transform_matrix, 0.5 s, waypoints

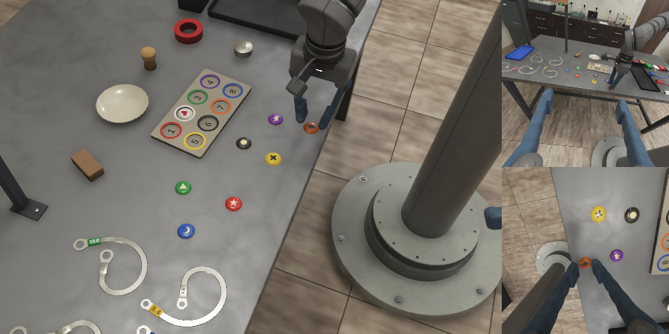R 418 -147 35, 0 0 -100, 48 -88 0, 26. L 430 184 232, 41 -79 -46, -88 -47 1, 124. Camera 920 271 776, -37 -44 -82, -77 63 1
right matrix: 0.876 0.483 -0.002 0.418 0.483 -0.876 0.002 -0.147 0.000 -0.003 -1.000 0.035; gripper: 0.026
left matrix: 0.218 -0.885 0.412 0.430 -0.404 -0.466 -0.787 0.184 0.888 0.006 -0.459 0.232; gripper: 0.124

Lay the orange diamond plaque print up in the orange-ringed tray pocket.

right matrix: 0.876 0.483 -0.003 0.413 0.483 -0.876 0.002 -0.142 -0.001 -0.003 -1.000 0.013
